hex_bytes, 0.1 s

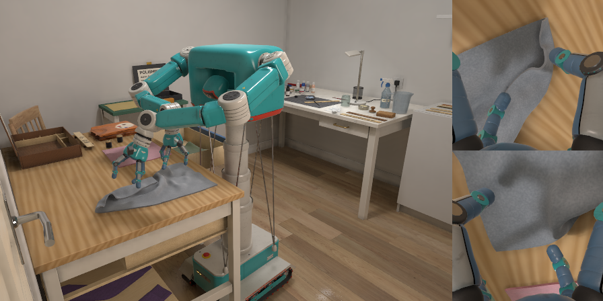R -228 537 1311, -1 100 0, -95 -1 31, 79, tips 0 -50 124, 94 0 111, 0 42 123, -94 0 111. L -356 486 1044, -44 85 -30, -64 -53 -56, 61, tips 0 37 123, 95 0 110, 0 -38 123, -96 0 108. Base. Camera 1383, -1 35 94, 100 2 0

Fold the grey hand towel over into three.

7ED80A7E57FE80972976480081D8008008008008007D380180080080085976675487980A808840800800800800800800800800800800800800800800800
